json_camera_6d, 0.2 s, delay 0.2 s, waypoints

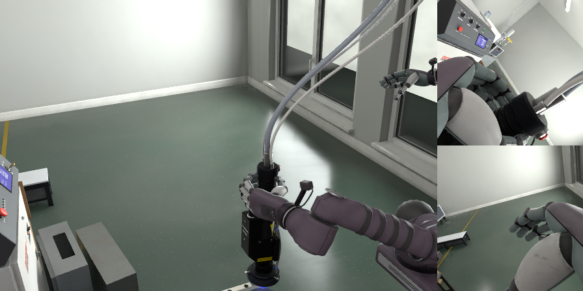R 676 -221 1776, -81 52 28, -8 -56 82, 114, tips 15 -24 137, 21 109 141, 4 109 141, -13 110 136, -28 111 118. L 126 84 1175, 12 -41 90, 99 3 -12, 40, tips 11 -15 139, 19 -70 140, 4 -70 141, -13 -71 136, -28 -78 121. Camera 1777, -4 -91 -42
{"right": {"position": [0.676, -0.221, 1.776], "rotation": [-0.580, -0.645, -0.497, -0.079, -0.563, 0.823], "gripper": 0.114, "thumb": [0.015, -0.024, 0.137], "index": [0.021, 0.109, 0.141], "middle": [0.004, 0.109, 0.141], "ring": [-0.013, 0.110, 0.136], "little": [-0.028, 0.111, 0.118]}, "left": {"position": [0.126, 0.084, 1.175], "rotation": [-0.027, -0.910, -0.413, 0.992, 0.025, -0.120], "gripper": 0.040, "thumb": [0.011, -0.015, 0.139], "index": [0.019, -0.070, 0.140], "middle": [0.004, -0.070, 0.141], "ring": [-0.013, -0.071, 0.136], "little": [-0.028, -0.078, 0.121]}}

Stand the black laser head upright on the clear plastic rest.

{"right": {"position": [0.677, -0.221, 1.776], "rotation": [-0.579, -0.647, -0.497, -0.079, -0.562, 0.824], "gripper": 0.114, "thumb": [0.015, -0.024, 0.137], "index": [0.021, 0.109, 0.141], "middle": [0.004, 0.109, 0.141], "ring": [-0.013, 0.110, 0.136], "little": [-0.028, 0.111, 0.118]}, "left": {"position": [0.094, 0.027, 1.131], "rotation": [-0.015, -0.904, -0.428, 0.998, -0.041, 0.052], "gripper": 0.026, "thumb": [0.018, -0.055, 0.127], "index": [0.020, -0.051, 0.135], "middle": [0.005, -0.057, 0.136], "ring": [-0.012, -0.066, 0.135], "little": [-0.028, -0.075, 0.121]}}
